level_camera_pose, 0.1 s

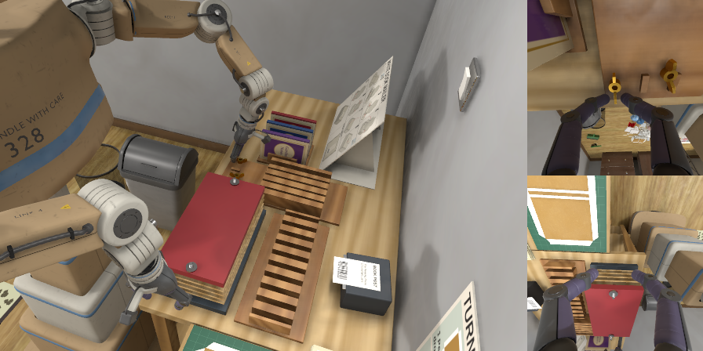R -150 714 383, 4 99 16, -96 0 29, 49, tips 0 -33 146, 0 33 147. L -37 881 998, -21 97 7, -31 0 -95, 15, tips 0 16 146, 0 -16 147. Base. Camera 914, 4 69 72, 100 -6 0
R463678346504599516404500529049t500500500i500500500 L491720500479597507469500405015t500500500i500500500 B500500500

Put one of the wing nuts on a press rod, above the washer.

R462678346504599516404500529050 L491720500479597507469500405007t500495500i500505500
